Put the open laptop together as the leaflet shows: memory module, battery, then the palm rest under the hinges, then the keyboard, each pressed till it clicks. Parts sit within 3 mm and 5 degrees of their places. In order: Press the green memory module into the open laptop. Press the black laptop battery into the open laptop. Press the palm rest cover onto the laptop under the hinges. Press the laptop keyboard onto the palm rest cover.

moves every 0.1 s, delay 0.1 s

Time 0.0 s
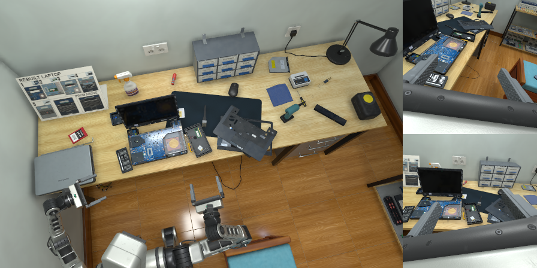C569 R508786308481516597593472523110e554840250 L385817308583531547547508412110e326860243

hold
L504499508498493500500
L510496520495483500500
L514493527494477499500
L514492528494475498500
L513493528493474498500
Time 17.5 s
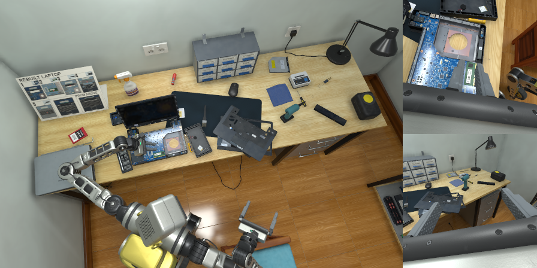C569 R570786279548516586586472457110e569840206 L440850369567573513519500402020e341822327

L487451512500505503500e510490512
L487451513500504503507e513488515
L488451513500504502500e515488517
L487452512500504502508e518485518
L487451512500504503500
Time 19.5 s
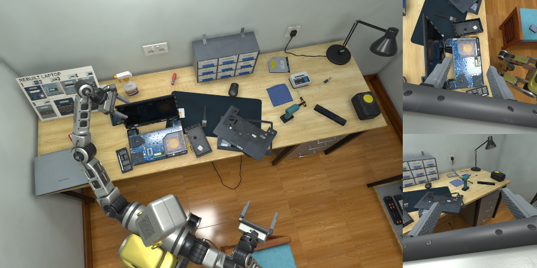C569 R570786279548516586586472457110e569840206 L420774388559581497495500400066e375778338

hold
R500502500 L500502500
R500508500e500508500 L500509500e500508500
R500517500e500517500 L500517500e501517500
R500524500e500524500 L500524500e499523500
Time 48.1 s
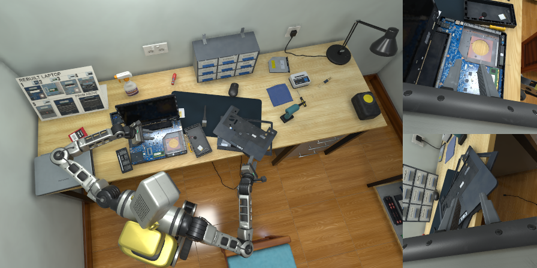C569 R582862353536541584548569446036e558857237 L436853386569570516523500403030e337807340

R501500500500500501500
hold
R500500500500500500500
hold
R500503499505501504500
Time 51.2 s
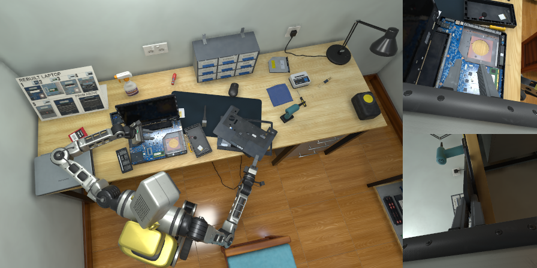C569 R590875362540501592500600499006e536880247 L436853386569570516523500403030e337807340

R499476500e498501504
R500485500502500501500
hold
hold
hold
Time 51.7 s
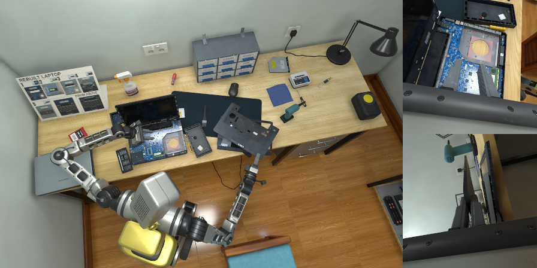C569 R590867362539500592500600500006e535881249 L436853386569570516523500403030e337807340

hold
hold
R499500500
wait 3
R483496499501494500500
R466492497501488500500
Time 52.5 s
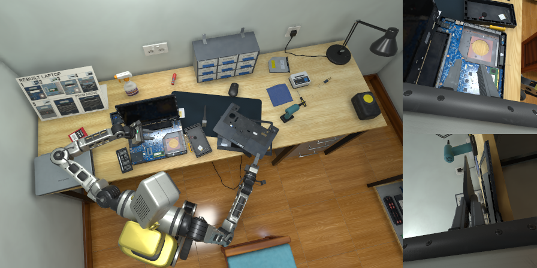C569 R590867362539500592500600500006e535881249 L436853386569570516523500403030e337807340

R458492495501486501500
R458492496501486501500
R458492496501486500500
R459491496501486500500
R459492495501486500500
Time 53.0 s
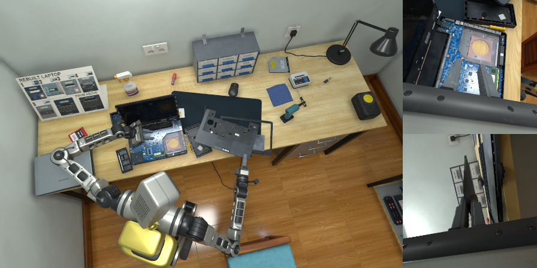C569 R567863360514499599500600501006e543872236 L436853386569570516523500403030e337807340

R459492495501486500500
R459492495500486500500
R458492495500486501500
R457493496500485501500e524468503
R457495496501486500500e521472507
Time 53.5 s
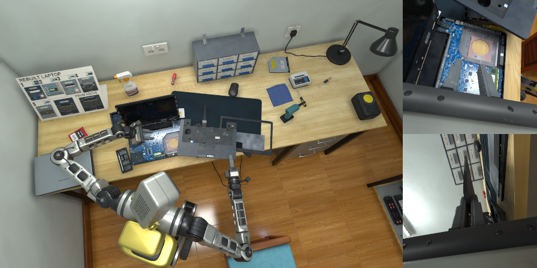C569 R543859357484500599500600500006e559853231 L436853386569570516523500403030e337807340

R457497496501487500500e514482509
R457499497500489501500e505497509
R456500499500492501500e490522506
R456502501500496501500e472545503
R455503502501497501500e460553503
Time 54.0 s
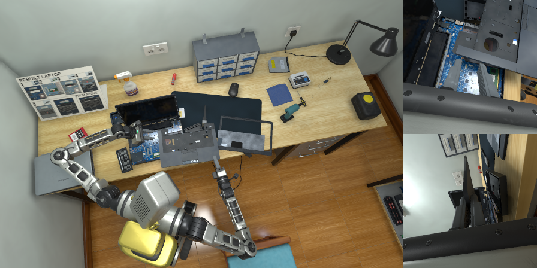C569 R522859356468500595501600500006e561852235 L436853386569570516523500403030e337807340

R454504502e456549506
R453506502501497502500e456542508
R453507503e456535510
R453507504500497501500e457528510
R454507504e457523509
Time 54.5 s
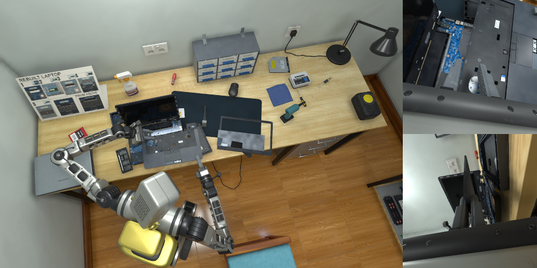C569 R497862358465500594501600500006e537877238 L436853386569570516523500403030e337807340

R457509504501498501500e457519507
R462512505501498502500e462515506
R475516508500498502500e478508507
R487517509
R495511507
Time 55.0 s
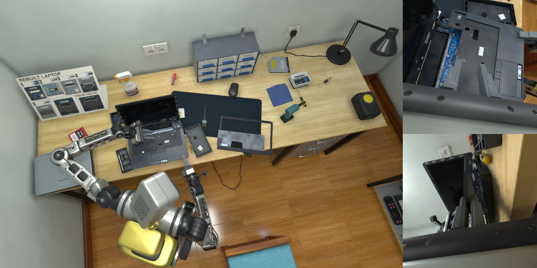C569 R478870362462500592501600501006e516887243 L436853386569570516523500403030e337807340

hold
hold
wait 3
R501499500
hold
hold
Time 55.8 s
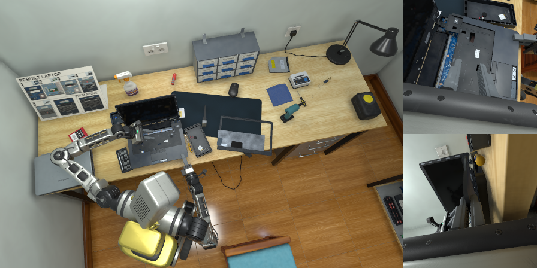C569 R478871363462500592501600500006e516887244 L436853386569570516523500403030e337807340

hold
R500502500500500502500
R501506500
R501507500
R500505500
R499502499500499501500
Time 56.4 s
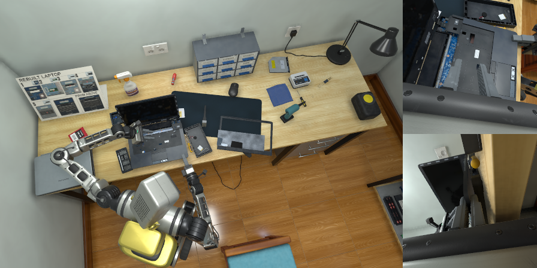C569 R479873363462500592500600500006e518887244 L436853386569570516523500403030e337807340

R500501499499499500510
R500500500500500500509
hold
hold
R501500499
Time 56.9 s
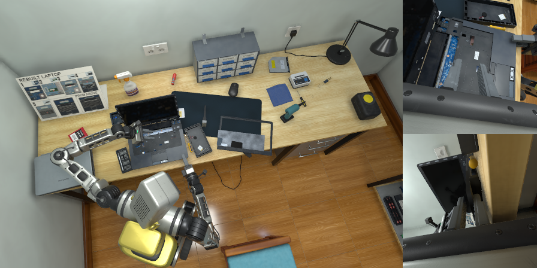C569 R478873363461500592500600500015e518887244 L436853386569570516523500403030e337807340

R507500493
R514500486
R518500483
R517500484
R510500491
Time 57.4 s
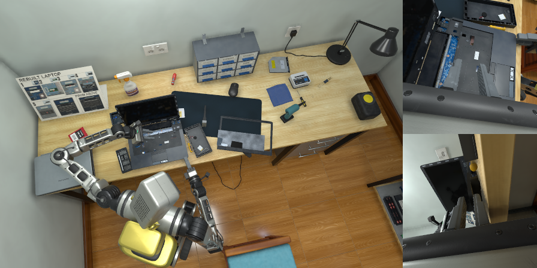C569 R483874358461500592500600500015e524883239 L436853386569570516523500403030e337807340

R503500497
hold
hold
R502482500 L504518501e504498505
R505466501499500500507 L507535501
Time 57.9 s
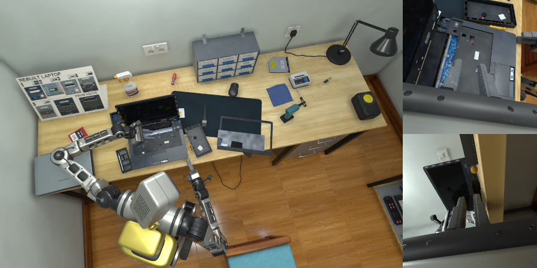C569 R486873355461500592500600500015e528881236 L437853386569570516523500403030e337807340

R515465504495503497500e481509509 L508541502
R527473505491506494508e485509516 L507537503500501500500
R537479506488509493500e495507524 L503527505
R541483507486510493508e507504532 L500517507
R542484508485510493500e517499539 L497507512
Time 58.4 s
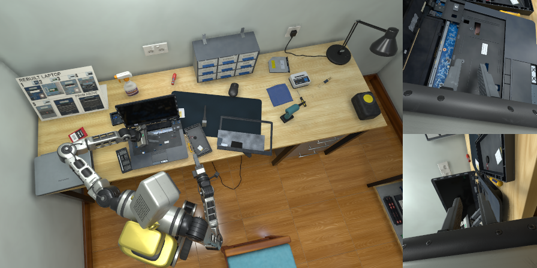C569 R499857358471516594507599485038e522885243 L440871388569570515522500402030e342808347

R540487509485510492507e524495542 L496503515
R537490509486510492500 L496500516
R535493510486510492507 L496500517
R532496511485509492500 L497500515
R528499511485509492506 L497500511
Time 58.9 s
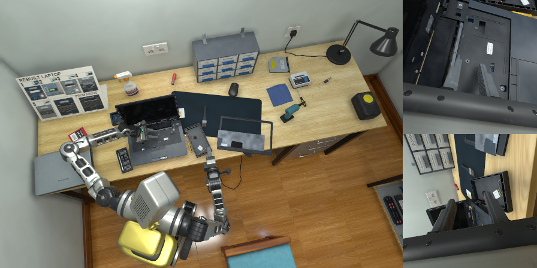C569 R521851363494546589516588455052e536880268 L438873396569570515521500402030e344810349

R524502511486510492500 L498500506
R522504512486510492507e518478531 L499499500
R521505513485509492500e526471527 L501497491
R521504512486509492506e528466524 L503495481
R521504512486510492500e524465523 L503498476
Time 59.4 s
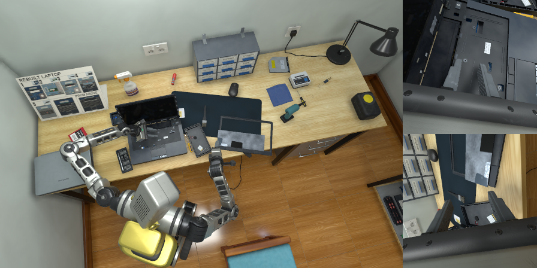C569 R532853369514565574517572433071e544870282 L438872395569570515522500402030e343810349

R521504512486510492507e519465523 L502503479
R521504512486509493500e515466522 L502508487
R521504511486509493506e511466522 L501511495
R521503511486510492500e508466522 L500512499
R520503511486509492507e504467522 L499515499499500501500
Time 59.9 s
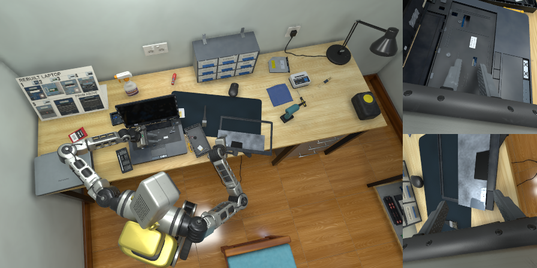C569 R544855375538579548511547413084e555848296 L439873388570569516522501402030e341810346

R520503512486509492500e500469522 L499516498
R520503512486509493507e497468523 L499515498
R520502512486510493500e494468523 L498505498
R520502512486509492506e490469523 L497494498
R519502512486509492500e485470524 L498481498
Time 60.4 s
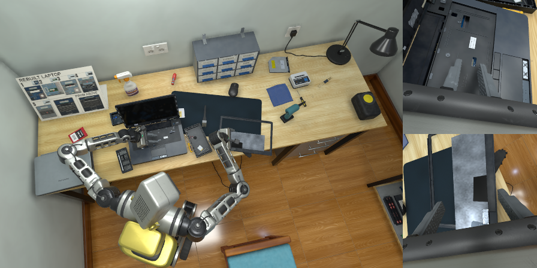C569 R554856381554582521500524403104e554835305 L439873388570570516522500402030e341810346

R519501511486509492507e480471525 L497469497
R519500510486509492500e474474527 L493465494
R518500510487509493500e469478525 L491462490
R511500506493506496500e478488517 L490459488
R504500502e493496505 L490462489
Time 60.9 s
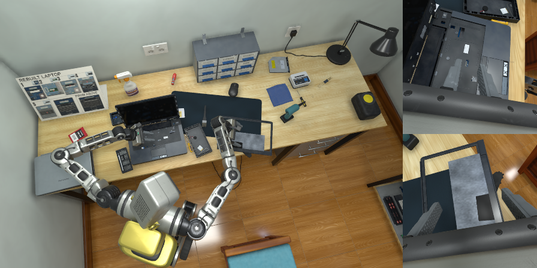C569 R564856386566575490485500401110e542820319 L435856384569571516522500402030e337807340

R501501500500499500500 L494477493
L498492497
R499501501
hold
hold
hold
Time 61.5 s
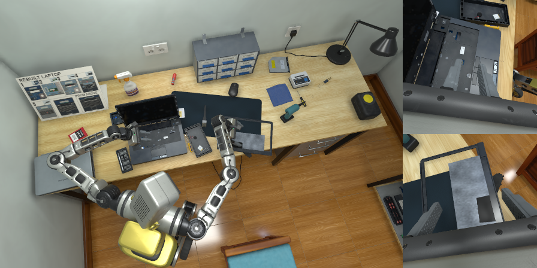C569 R565856386566575490485500401110e540819320 L433847382569571515522500402030e333807336

R500501500 L501501501
R500502500
hold
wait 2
R502513501e500500500
R504527502
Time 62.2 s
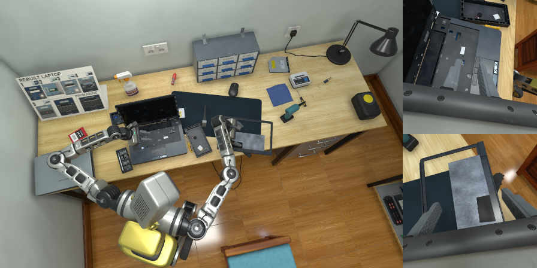C569 R565857386566575490486500401110e540819320 L433848382569571515522500402030e334807336

R505534502
R505533501500499500500
R504526501
R502519501
R500514500
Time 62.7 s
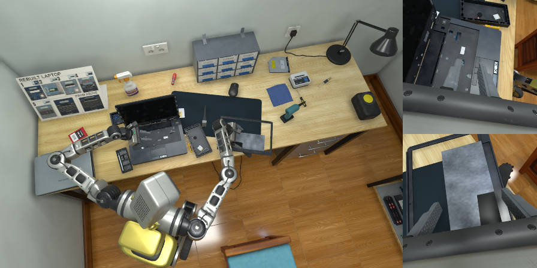C569 R567872387566575490486500401110e539825321 L433848382569571515522500402030e334808336

R500511500
R501506500
R500502500
hold
R500500500500500500460
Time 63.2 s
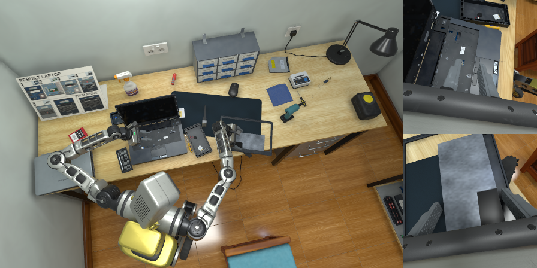C569 R567877387566575491486500401110e538827321 L433848382569571515522500402030e334808336

R500500500500500500460
R500500500500500500460
R500500500500500500490
R500500500500500500490
R500500500500500500490
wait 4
R500484500 L511494499493496496507
R499468500 L522489498487492491515
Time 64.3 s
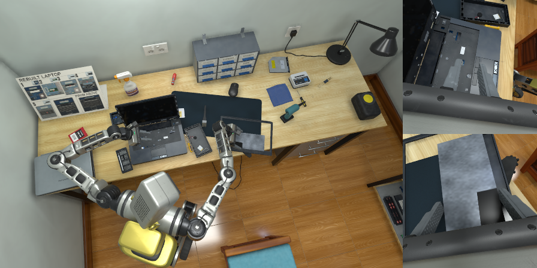C569 R567876387566575491486499401102e538827321 L434847382569570515523499403032e334808336

R497462500502499501500 L527486497485491489500
R492467499504497503500 L527486497484490489507
R486472500511494507500 L527486497484490489500
R480476501517490511500 L526486497484491489507
R476479500520488512500 L526486498485491489500
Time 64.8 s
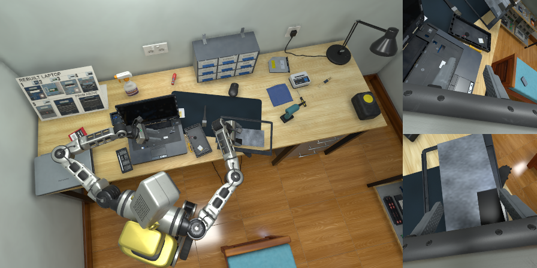C569 R561858387559581509495514401102e549819313 L449839380581558509536462415059e340803344

R473480500521488513500 L526486498485490489507
R472481499521488513500 L526485498484490489500
R472479499521488513500 L526485498484491489508
R471479499521488513500 L526486499485490489500
R471478500521488514500 L526486498485490489507
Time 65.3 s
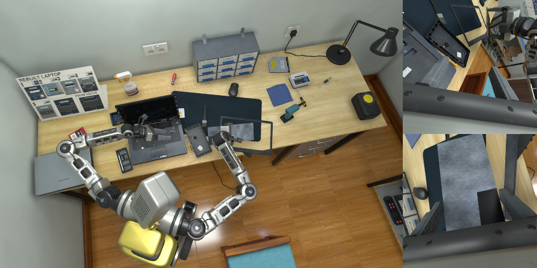C569 R548848387536580547508548413102e561821301 L462832380589545509539435435074e345801349

R471478499521488514500 L526486498484491489500
R471477499521488513500 L526486499484491489507
R471476498521488513500 L525486499485490489500
R472475497521488513500 L525485498485490489507
R472475496522488513500e508508475 L525485499484490489500
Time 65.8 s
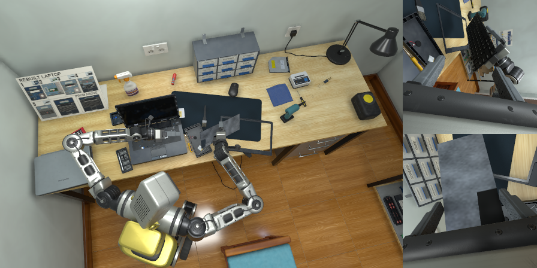C569 R531834386501557582508582443102e569827284 L478824378595528515532411467095e357790354

R472475497522488513500 L525486500484490490508
R472474496521487512500 L525486500485491490500
R472474495521487512500 L525486500485491489507
R472473494521488513500 L525486500484490489500
R475475494520489512500 L523487499485491490500
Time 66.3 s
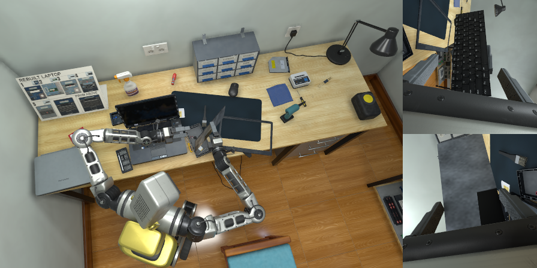C569 R518822384475522594498597477102e570832276 L490817378596517524518402497110e369781356

R484484495513493508500 L515492499491494494500
hold
R499499500
hold
hold
hold
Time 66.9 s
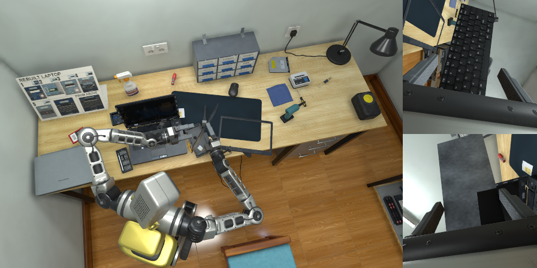C569 R512817383466505594490599491102e569837274 L495814378595513529511401509110e377777357

hold
L500499499
hold
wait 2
L510502498
L519503496501500500500
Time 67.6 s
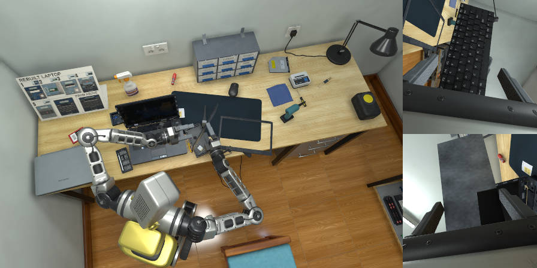C569 R512817383466505594490599491102e569837274 L495814378595513529511401509110e377777356

L521503495501501501500
L517501496
L512501495
L509501495
L505500497
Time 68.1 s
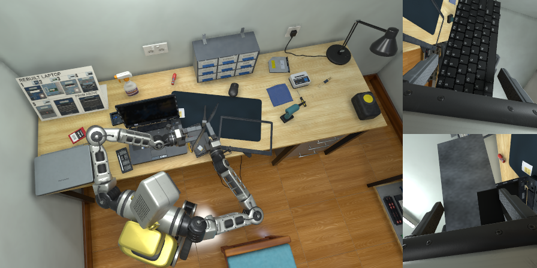C569 R512817383466505594490599491102e569837274 L504815375595513529512401508110e387776358

hold
hold
L500500500501500500460
L500500500501500500460
L500500500500500500460
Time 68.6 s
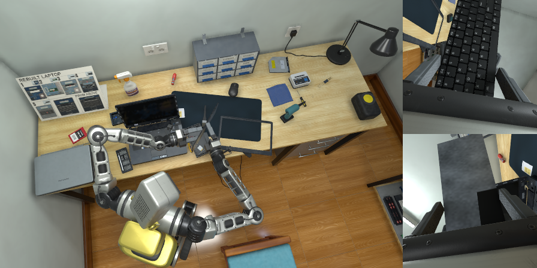C569 R512817383466505594490599491102e569837274 L505815375595513529512401507102e389775358

L500500500500500500490
L500500500500500500490
L500500500500500500490
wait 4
R500499500500500500510
hold
hold
R500501500
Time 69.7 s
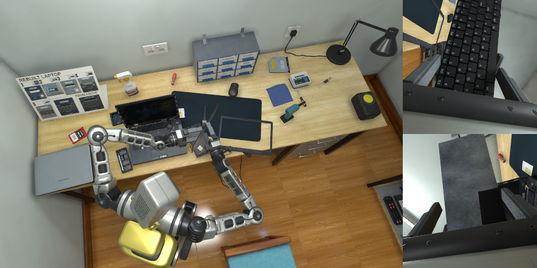C569 R512816383466505594490599491110e569837274 L505815375595514529512401508102e389775358

hold
hold
R507501496
R520502490e510485475
R529503482 L491503501505502503500
R531506475 L475509503512507508500
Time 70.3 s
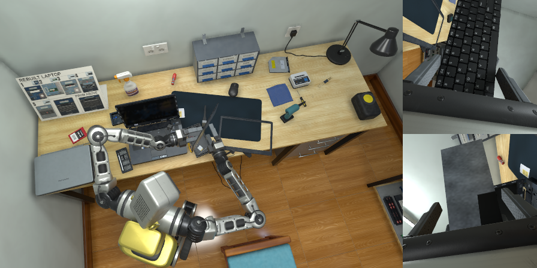C569 R520817378466505594490599491110e572832266 L504816375595514528514401505102e387775357

R529511469 L463513505517511511500
R529514465 L460515506519512512500
R523513469500499500500 L468513504516509511500
R514508481 L481508503510505507500
R508503490500500500500 L490504502505503503500
